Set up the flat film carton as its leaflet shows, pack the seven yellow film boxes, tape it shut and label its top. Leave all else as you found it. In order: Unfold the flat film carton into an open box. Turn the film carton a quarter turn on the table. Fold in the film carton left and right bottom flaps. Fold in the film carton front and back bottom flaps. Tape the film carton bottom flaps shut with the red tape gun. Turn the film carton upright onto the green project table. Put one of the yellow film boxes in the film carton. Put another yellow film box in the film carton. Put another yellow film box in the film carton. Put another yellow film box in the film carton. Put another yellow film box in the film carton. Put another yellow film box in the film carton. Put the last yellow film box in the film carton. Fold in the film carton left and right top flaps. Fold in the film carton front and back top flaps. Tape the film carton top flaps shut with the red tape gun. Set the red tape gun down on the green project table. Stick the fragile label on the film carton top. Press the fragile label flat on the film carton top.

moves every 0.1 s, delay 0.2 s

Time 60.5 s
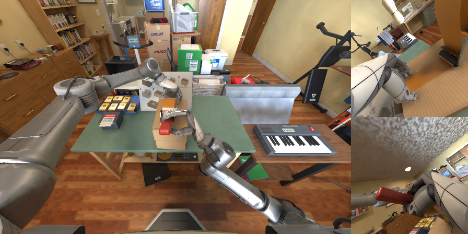C546 R490583317400504508503434575017t515529634i526559635m508566635r490573631e597640247 L494614394501600500400501504049t513482634i525417636m507416636r488415631e417559331 E500546

R498534465515499499500t503544480e469509434
R499537470516499499500t503544480m496481490e469505443
R499538473517499500500t503544480e475501455 L499507499i500498500
R499539476517499499500t504544480e480499467
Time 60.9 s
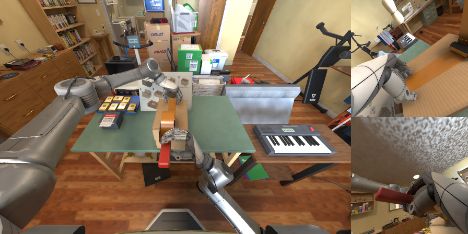C546 R489596302401503510503417556017t515529634i525559634m510565635r490573631e584644220 L494614394500600500400500504049t513481634i525416636m507416635r488415631e418559332 E500546

R499539478517499499500t504544480e485498476
R499539481517499499500t504544480 Lt500502500
R499540484517499499500t504544480i498490496m496480490 Lm500500501
R498540487516500499500t504544480
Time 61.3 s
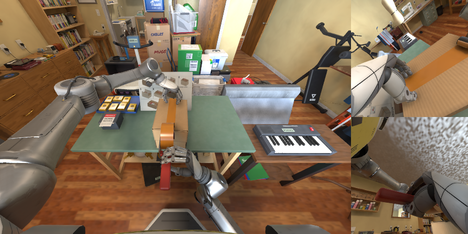C546 R489611293401501510502405530017t515529634i525559634m510566635r490573631e576644209 L494614394500600500400500504049t513481634i525416635m507415635r488415631e418559332 E500546

R498540490516500498500t504544480 Li500499500
R498538494516499498500t504544480
R498537500516499498500t504544480m497479489
R498536505516499499500t504544480e505505529 Lt500502501m500500501
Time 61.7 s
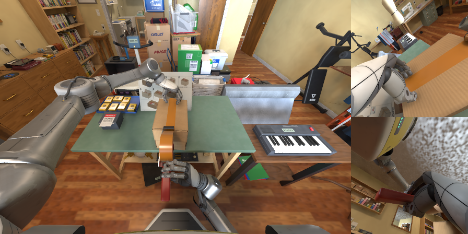C546 R488626289401500511500400502017t515529634i525559634m508566636r490574631e574645212 L494614394501600500400501504050t513482634i525416635m507416635r488415631e418559332 E500546

R498534508516500499500t504544480e506504534
R498533511516500499500t505544480
R498531513516500498500t504544480 Li499500500
R498529513514500498500t504544480 L499507499499500500500i500501500
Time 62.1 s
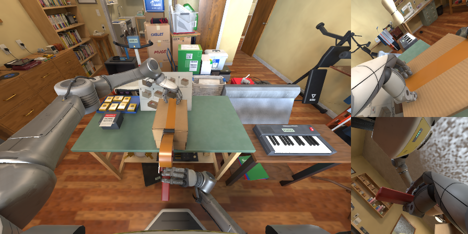C546 R487639291401498510500404474018t515529634i525559634m503566636r489572631e575647225 L494614394500600500400500504050t513482634i525416635m506416635r488415631e418559332 E500546

R498527511511500499500t504544480
R498524507507500499500t504544480
R499522504t504544480m503478488e502500516
R500520502t504544480e505499513
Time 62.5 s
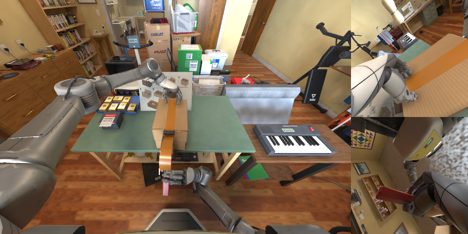C546 R486650295401497510498411454018t515529634i525559635m503566635r488572630e574648235 L494614394500600500400500504050t513482634i525416635m506417635r488415631e418559332 E500546

R501520502t504544480r500492498
R500519502t504545480 Lt500501500
R500519502497500500500t504545479
R500514499t503545479 Lm501498500
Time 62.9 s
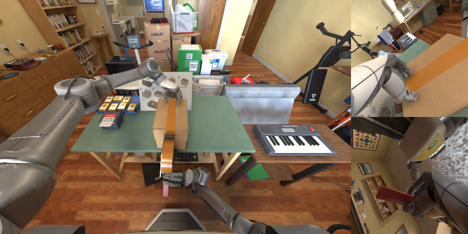C546 R486658295400497509498412453018t515528634i525559634m501565635r487570630e574647239 L494614394500600500400500504050t513483634i525417635m506417635r488415631e418559332 E500546

R500507494498500499500t503545479
R500495486499500499500t503545479
R501484479500500500500t503545479m504479488 Lm500498500
R501477474501500500500t502544479i497488495m504479488 Lm500498501
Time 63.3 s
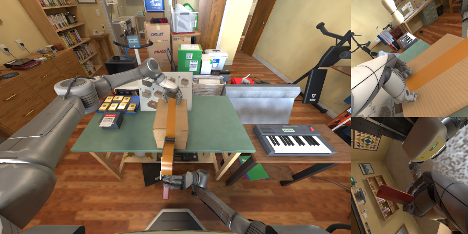C546 R486661292400498509498412452017t515529634i525560635m501564634r487568630e575647238 L494614394500600500400500504050t513483634i525416635m507417635r488415631e418559331 E500546

R501474471502500500500t502542481i497484494m503480489r501496499 Lt500499500i500500501
R500469472498500500500t501542480i497482492m498484492 Lm500498501
R500463477491500501500t501542480
R500457481483500502500t501542480i497480491m501483491r500500501
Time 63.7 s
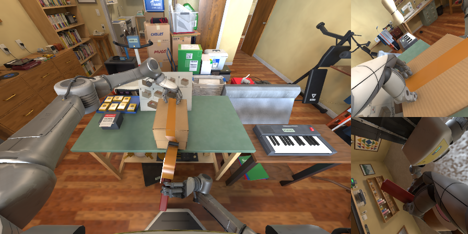C546 R486651281400498510497412452015t515531634i524563636m504562633r488563628e580646225 L494614394500600500400500504050t513483634i525417636m507416635r488415631e418559331 E500546

R500453484477500502500t501542481i498480492m500484492
R500452487474500502500t501542480m501483491e502492460
R501451490474500502500t500542480i499479491m503483491r501499501e501491462
R504450495474500502500t500542480
